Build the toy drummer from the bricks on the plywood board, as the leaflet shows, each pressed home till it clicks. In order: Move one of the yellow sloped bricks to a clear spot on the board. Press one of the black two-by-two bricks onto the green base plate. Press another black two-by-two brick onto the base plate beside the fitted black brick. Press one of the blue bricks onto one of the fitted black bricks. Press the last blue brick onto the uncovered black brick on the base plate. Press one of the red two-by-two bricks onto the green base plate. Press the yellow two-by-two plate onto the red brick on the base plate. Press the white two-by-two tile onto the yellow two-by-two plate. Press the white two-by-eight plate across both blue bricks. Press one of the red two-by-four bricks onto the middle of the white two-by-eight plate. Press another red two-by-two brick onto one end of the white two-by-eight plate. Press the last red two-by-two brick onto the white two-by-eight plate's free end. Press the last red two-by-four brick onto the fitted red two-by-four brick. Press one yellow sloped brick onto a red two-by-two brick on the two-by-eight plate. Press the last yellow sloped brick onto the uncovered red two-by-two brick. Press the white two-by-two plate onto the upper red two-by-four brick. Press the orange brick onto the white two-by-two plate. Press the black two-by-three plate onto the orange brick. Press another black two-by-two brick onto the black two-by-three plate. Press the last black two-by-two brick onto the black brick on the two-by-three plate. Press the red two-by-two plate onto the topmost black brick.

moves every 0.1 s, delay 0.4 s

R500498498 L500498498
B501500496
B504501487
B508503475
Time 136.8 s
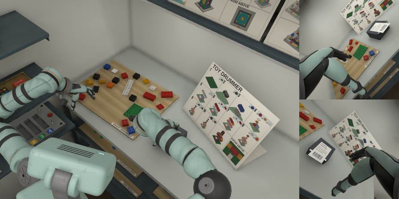C547 R513717408500600500574500567081t513490603i518589604m503590605e538664330 L431714446500600500426500433080t513510603i518411604m503411605e352706415

B511504463
B515504452
B518505442
B520505434
R500499498 B522505429
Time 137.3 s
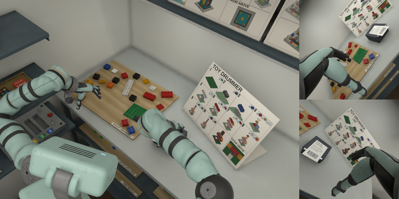C547 R519716405500600500578500563081t513490603i518589604m503590605e539664327 L439714448500600500422500437080t513510603i518411604m503411605e357706420

B523506426
B523506424
B523506425
B522506429
B520505435
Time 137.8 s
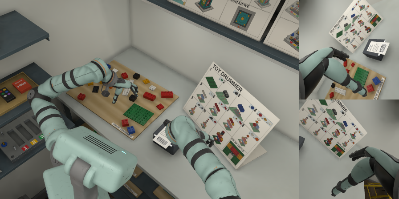C547 R546717393500600500590500543081t513490603i518589604m503590605e546664313 L478714454500600500410500457080t513510603i518411604m503411605e389706444

L498498498 B517504442
B514504452
B511504463
B508503475
B504501488
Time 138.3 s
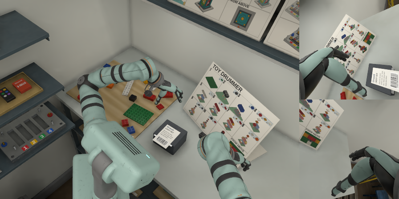C547 R571717373500600500599500517081t513490603i518589604m503590605e549664295 L521714449499600500401499483080t513510603i518411604m503411605e433706464

hold
hold
hold
hold
hold
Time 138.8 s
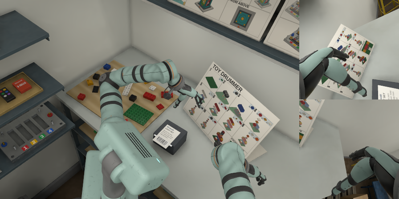C547 R578717364500600500600500507081t513490603i518589604m503590605e549664287 L537714445500600500400500493080t513510603i518411604m503411605e455706469

L492502508500497500500t500497501i500503501m500504500
L483506518500493500500t500491501i500509501m500509500
L474510528500489500500t500488501i500511501m500512500
L469513535500486500500t500488500i500512500m500512500
L467515539501485500500t500489500i500511500m500512500
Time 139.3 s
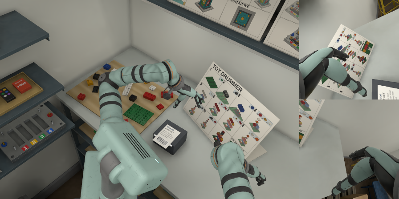C547 R578717363500600500600500507081t513490603i518589604m503590605e549664287 L536714445500600500400500492080t513510603i518411604m503411605e455706469

L467515540501485500500t500489500i500511500m500511500
L467515539500485501500t500489500i500507500m500504500e477525485
L467515540501485501500t500498500i500501500m500501500
L466515540501484501500t500498500i500502500m500501500
L466515540501484501500t501485498i500511499m500507499
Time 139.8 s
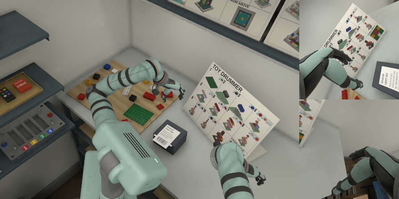C547 R578717363500600500600500507081t513490603i518589604m503590605e549664287 L521722463501600500405500470055t513495605i518427606m503427605e441719464

L466515540501485500500t500499500i500502500m500502500e491521486
L466515540501485500500t500492499i500505499m500504499e496521488
L466515539501484501500t499507500i500495500m500499500e498518490
L465516539501484501500e500517491
L464515537501484500500e501516492
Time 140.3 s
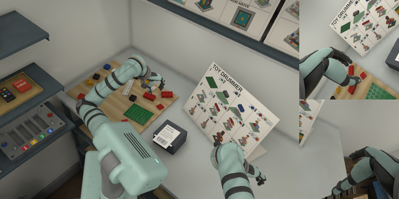C547 R578717363500600500600500507081t513490603i518589604m503590605e549664287 L503731485500600500417500444034t513483604i518437605m503434605e430731455

L463515536501483500500e502514493
L461515535501482501500e504513495
L460515533501482501500
L459515531501481500500
L458514530501481501500
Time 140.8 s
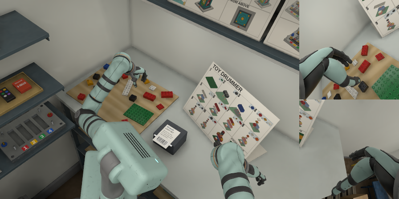C547 R578717363500600500600500507081t513490603i518589604m503590605e549664287 L484740506501600499437500422041t512487604i518434605m503434605e428741449

L457514528501481501500e504505499
L456514526501481501500e504504500
L456513524501480501500e502501500
L457513522501480501500
L457512520501481501500
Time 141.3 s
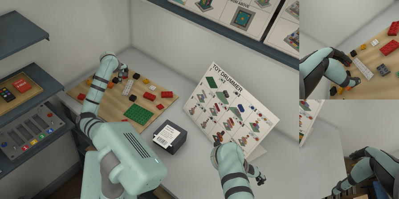C547 R578717363500600500600500507081t513490603i518589604m503590605e549664287 L461749523500600499467499406041t512488604i518434605m503434605e429746447

L456512519501481501500
L456512519502480501500
L456512519502480501500
L457512519501481501500
L458513518501482501500
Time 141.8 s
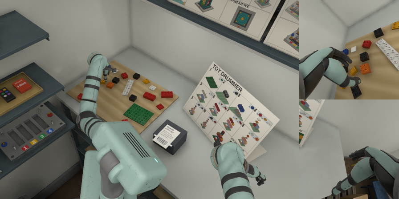C547 R578717363500600500600500507081t513490603i518589604m503590605e549664287 L438757536500600498502498400041t512488604i518434605m503434605e430745447

L467520515501485501500
L477525510501490501500
L488516504502495501500
L496504500
hold
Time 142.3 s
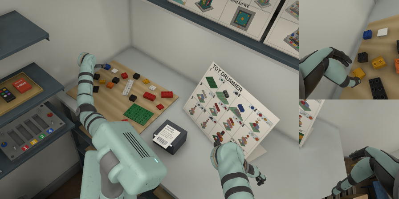C547 R578717363500600500600500507081t513490603i518589604m503590605e549664287 L415766545501600499536498407041t512488604i518433605m503434605e430738452

hold
hold
hold
L500497499
hold
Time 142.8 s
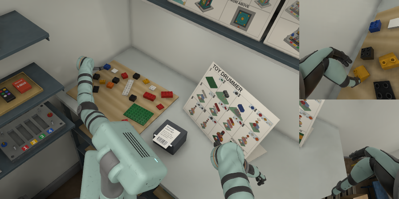C547 R578717363500600500600500507081t513490603i518589604m503590605e549664287 L410772547500600500543500410041t512488604i518433605m503434605e431736453

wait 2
L502500496500501500500
L504503493500502500500
L503508495
L501512498t500497500i500503500m500502500
L500512499t500494500i500505500m500504500
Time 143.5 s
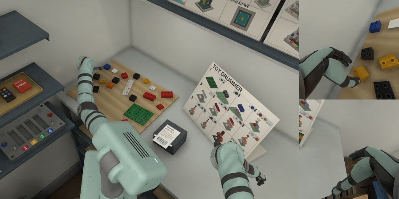C547 R578717363500600500600500507081t513490603i518589604m503590605e549664287 L411772547500600500542500409041t512488604i518433605m503434605e431736453

L499510498
L499505498i500505500m500504500
Lt500496500i500505500m500504500
Li500505500m500504500
Lt500502500i500499500m500504500
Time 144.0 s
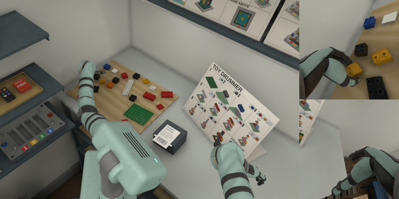C547 R578717363500600500600500507081t513490603i518589604m503590605e549664287 L412778546500600500541500409035t512485604i518437605m503436605e431740452

Lt501500500i500501500m500499500
Lt501490499i500506499m500501500
L500497499t502480496i500512497m500504499
L501487497500501499500t502477494i499515496m500507498
L504476494500504499500i499515495
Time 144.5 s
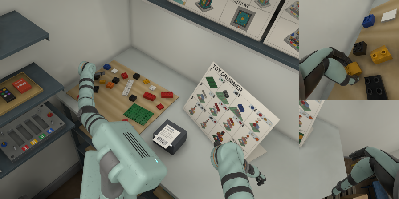C547 R578717363500600500600500507081t513490603i518589604m503590605e549664287 L412779546500600500541500409030t512483604i518440605m503441605e431741451

L511478485500509500500t502478493i499517495m500509497
L519486475500514500500
L523494471500517500500
L524499471499518500500
L525501472499517499500
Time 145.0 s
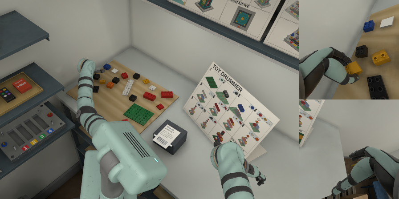C547 R578717364500600500600500507081t513490603i518589604m503590605e549664287 L414773544500600500537500407026t513480604i517442605m503441605e430740451

L525501472499517499500e499518482
L524501471499518499500
L524501471499518499500
L524501471499518499500
L523503472499517499500
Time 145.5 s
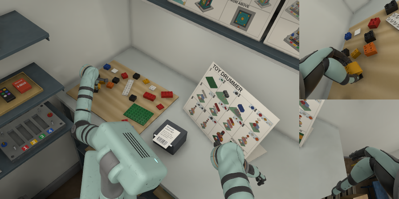C547 R578717363500600500600500507081t513490603i518589604m503590605e549664287 L427771530499600501507501400026t513480605i518442605m503441605e425751439

L517510479499513499500
L511517487499508499500
L505514493499504499500
L501507497
L499504499
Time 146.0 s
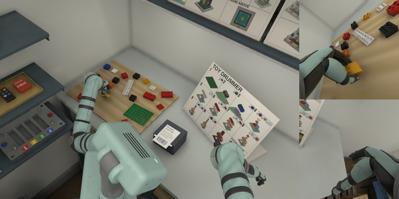C547 R578717363500600500600500507081t513490603i518589604m503590605e549664287 L440773515499600500475500403026t513480605i518442605m503441605e424759428

L499502499
hold
hold
Lt501488497i500508498m500504499
Lt501500500i500501500m500501500
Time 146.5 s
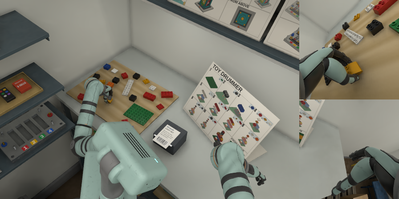C547 R578717363500600500600500507081t513490603i518589604m503590605e549664287 L443779513500600500470500405026t513480605i518442605m503441605e425762425

Lt500501500i500499500m500499500
Lt500501500i500498500m500498500
Lt500502500i500498500m500498500
Lt500502500i500497500m500497500
Lt500506500i500494500m500494500
Lt500505500i500494500m500495500
Lt500503500i500494500m500498500
Li500498500
hold
Li500501500
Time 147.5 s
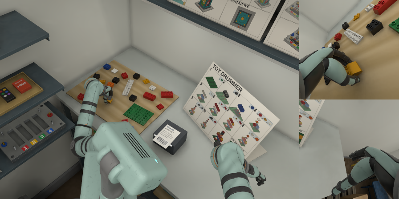C547 R578717363500600500600500507081t513490603i518589604m503590605e549664287 L443779513500600499470499405037t513486605i518436605m503435605e425762425

L499497499
L499495499
L499490499t500501500m500499500e500498503
L499482498e498495505
L500475493
L501471485500501500500
L501476480
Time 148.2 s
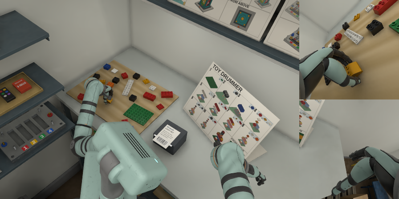C547 R578717363500600500600500507081t513490603i518589604m503590605e549664287 L443779513500600499470500405041t512487605i518434605m503435605e425762425

L501489479500501500500
L500498485
L500499493
hold
hold
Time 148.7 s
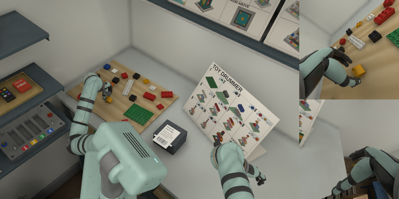C547 R578717363500600500600500507081t513490603i518589604m503590605e549664287 L443767508500600500470500405042t512488605i518434605m503434605e420757424

hold
L499498500
L500497503502501500500
L502495508504501502500
L504493515507501505500
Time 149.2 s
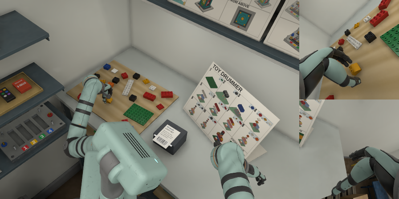C547 R578717364500600500600500507081t513490603i518589604m503590605e549664287 L444767504500600500469500405042t512488605i518434605m503434605e418758421

L507489522510502507500e505496514
L510485528513503509500e504493517
L513479534517504512500e506492520
L517472539521505515500e509491523
L522465542525507518500e512490525
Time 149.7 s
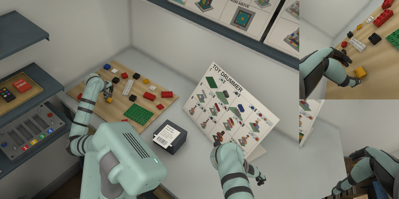C547 R578717363500600500600500507081t513490603i518589604m503590605e549664287 L445765510495600507467505406042t512488605i518434605m503434605e420758424

L527456543529509521500e513488526
L534446541532510525500
L543436537536512528500
L553426531540514532500
L565421520543516536500e521479528
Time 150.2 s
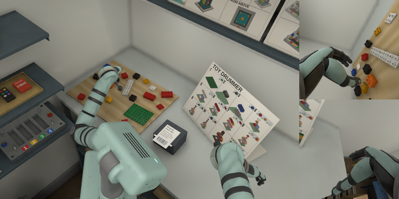C547 R578717363500600500600500507081t513490603i518589604m503590605e549664287 L454751532471585543453527416042t512488605i518434605m503434605e424753435

L579427508544520539500e522476527
L590450499540526540500e519474523
L596479490534530542500e518474520
L594505480530533544500e516474517
L588527472527535547500
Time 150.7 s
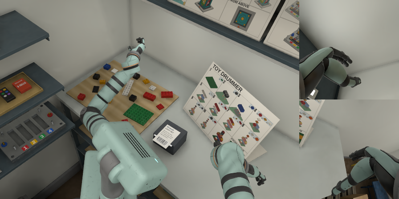C547 R578717363500600500600500507081t513490603i518589604m503590605e549664287 L482712551458512590416532456042t513488605i518434605m503434605e433742452

L575547468523536551500
L557561468519535553500e519468513
L537567473514533555500e524462512
L515565481513529559500e529457512
L495559486520530562500e534456509
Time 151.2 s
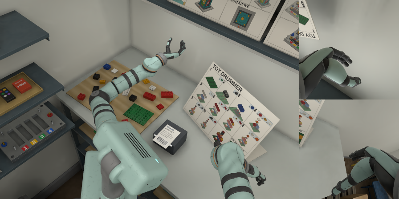C547 R578717363500600500600500507081t513490603i518589604m503590605e549664287 L535710544532452582409461513042t512488605i518434605m503434605e443728462

L477548491526535562500e535458505
L461536497525537560500e534465502
L450518504521534557500e531467499
L444502509515528554500e530472497
L444487510510522549500e528475495
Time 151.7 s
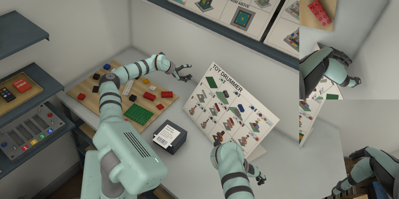C547 R578717363500600500600500507081t513490603i518589604m503590605e549664287 L548747531594511531506401516042t512488605i518434605m503434605e455708469

L449475509507517543500e524476494
L455469506505512538500e521479493
L462465503503508531500e517482493
L469468500502505525500e514487494
L477472499501502519500e512490495
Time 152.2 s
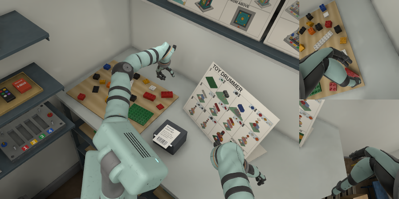C547 R578717363500600500600500507081t513490603i518589604m503590605e549664287 L520754535550587500581453466042t512488605i518434605m503434605e470692468

L484479498501501513500e508493496
L490488497500501507500
hold
L497498496500500501500
hold
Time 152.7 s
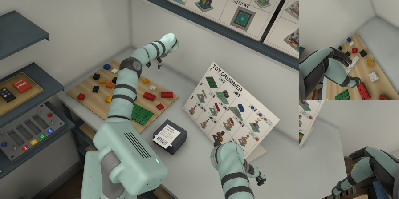C547 R578717363500600500600500507081t513490603i518589604m503590605e549664287 L502739538504600500590496456042t512488605i518434605m503434605e479684465

hold
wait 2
B498503502
B491512510
B481524521
B472533529
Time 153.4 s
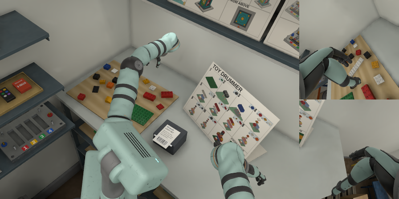C547 R578717363500600500600500507081t513490603i518589604m503590605e549664287 L501737537500600500589500455042t512488605i518434605m503434605e480683465

B467539534
B466541536
B468538534
B475530527
B485519517
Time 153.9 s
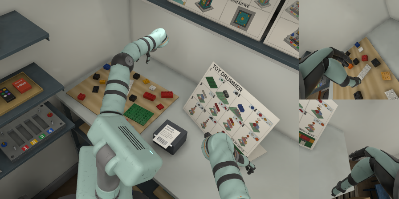C547 R569717377499600500599501513081t513490603i518589604m503590605e543663300 L483736547499600500592501460042t512488605i518434605m503434605e464683474

hold
hold
hold
hold
hold
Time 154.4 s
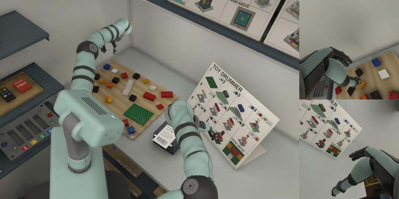C547 R545716406501600499597500523081t513490603i518589604m503590605e531664324 L441738566501600499595499470042t512488605i518434605m503434605e433682489

L493500500
hold
hold
hold
hold
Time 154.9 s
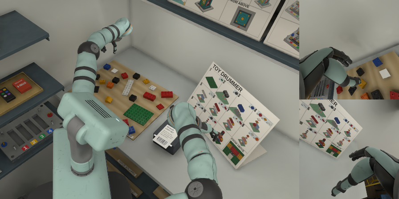C547 R546717406500600499597500524081t513490603i518589604m503590605e530664326 L441737565500600500595500470042t512488605i518434605m503434605e432683489

R498500499 L497499497
R498505500e498501503 L497505498e506502499
R500514500e497505504 L499513498e511506498
R502522499500500501500e500511504 L501519498500500501500e513513498
R502526498e501514504 L501523497e511516499
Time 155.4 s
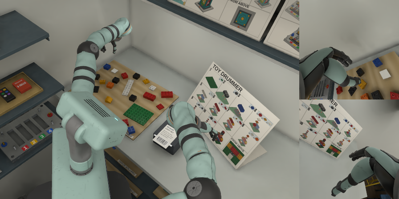C547 R546717405500600500597500523081t513490603i518589604m503590605e531664325 L442737564500600500595500470042t512488605i518434605m503434605e433683489

R500523498e502515504 L500523497e511515499
R498518499e502515504 L498518497e511514498
R498516499e502515504 L497516497e511514498
R498517498e503516503 L497517497e512515498
R498515498e501514503 L497515497e512514497
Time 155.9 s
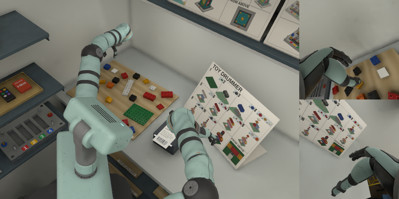C547 R547727406499600499597501523081t513490603i518589604m503590605e530668326 L442746564499600500595501470042t512488605i518434605m503434605e437687489

R498509498500500499500e499512502 L498509497500500499500e513512496
R497500498e497504501 L498501498
hold
hold
hold
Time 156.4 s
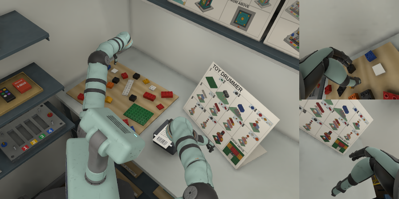C547 R546738406499600500597501523081t513490603i518589604m503590605e531676327 L442757564499600500596501470042t512488605i518434605m503434605e444694487

hold
L516504496500504500500
L533509494501507500500
L542513493501508500500
L545514493500510500500
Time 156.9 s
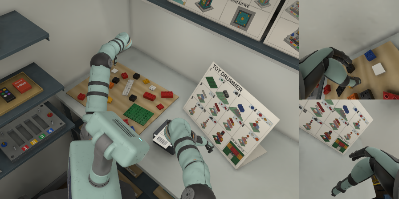C547 R546738405500600500597500523081t513490603i518589604m503590605e530676327 L441758564500600500596500470042t512488605i518434605m503434605e445695486

L546514493500510500500
L546514493500510499500
L540512494500509499500
L532509494501507499500
L517505495
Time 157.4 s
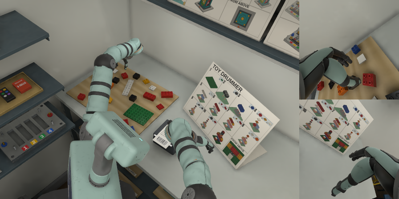C547 R546738405500600500597500523081t513490603i518589604m503590605e530676327 L459764563499600500591501459042t512488605i518434605m503434605e449698487

L504500497
L499498498
hold
hold
hold
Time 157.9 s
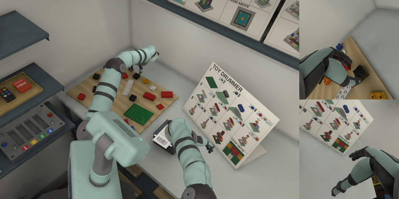C547 R546738406500600500597500523081t513490603i518589604m503590605e530676327 L478771561499600501585501447042t512488605i518434605m503434605e459703487

hold
L497497497
L496497496
hold
hold
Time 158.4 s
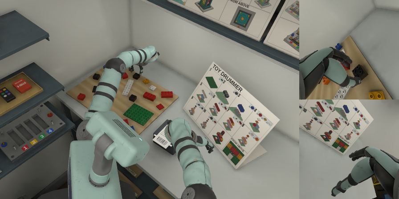C547 R546738406500600500597500523081t513490603i518589604m503590605e530676327 L478771561499600501585501447042t512488605i518434605m503434605e459703487

hold
L499499498500501500500
L499506499
L499513499499500499500t500497500i500503500m500503500
L499513499t500495500i500505500m500505500
L499510498t500495500i500505500
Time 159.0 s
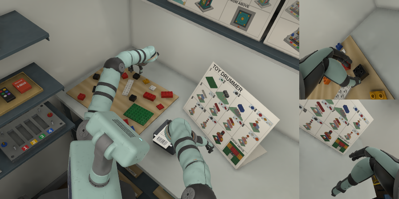C547 R546738406500600500597500523081t513490603i518589604m503590605e530676327 L478771561500600501585501447042t512488605i518434605m503434605e458702487

L499505498t500495500i500506500m500505500
Lt500495500i500505500m500505500
Li500505500m500505500
Lt500501500i500501500m500505500
Lt500494499i500504499m500501500
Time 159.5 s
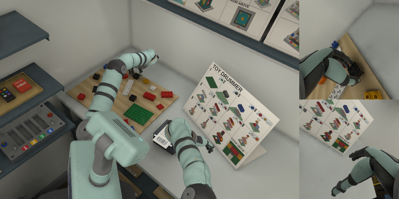C547 R546738406500600500597500523081t513490603i518589604m503590605e530676327 L478777561500600499584500446034t513485605i518438605m503437605e460705488

Lt501485496i500509497m501503498
L498495497t502475493i499514496m501505498
L499483495500499500500t502476492m501507497
L499471491500496500500t502476493i499515496m500508498
L500470480500490500500t502477493m500508497
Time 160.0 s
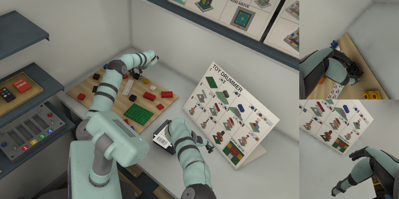C547 R546738406500600500597500523081t513490603i518589604m503590605e530676327 L478778561500600500584499446029t513484605i518442606m503442606e460706488

L500477470500484501500i500516495
L501487466500481501500
L501495464500481501500
L501498464499481501500
L501499465499480500500
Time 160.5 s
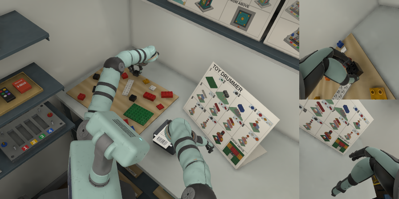C547 R546738406500600500597500523081t513490603i518589604m503590605e530676327 L479768556501600500589499455026t512481604i518442605m503442605e458698486

L500499465499480500500
L501499464499481500500
L501499464499480500500
L501499464499480501500
L501500465499481501500
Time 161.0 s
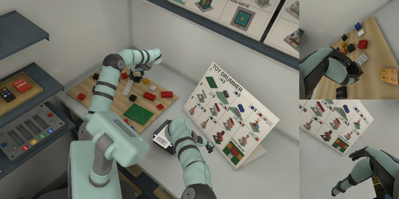C547 R546738406500600500597500523081t513490603i518589604m503590605e530676327 L480766539501600500599499486026t512481604i519443605m504442605e459693483

L501500465500481500500
L501499465499480500500t504477493
L501499465499480500500
L501500465499480500500
L501500465499480500500
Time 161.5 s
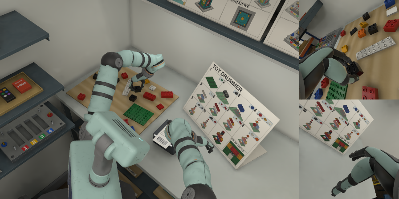C547 R546738406500600500597500523081t513490603i518589604m503590605e530676327 L482767521500600500598500522026t512481604i519443605m504442605e457689480

L501500465499481500500
L501499465499481501500
L501499465499480500500
L501501466499481500500
L501509472499485500500
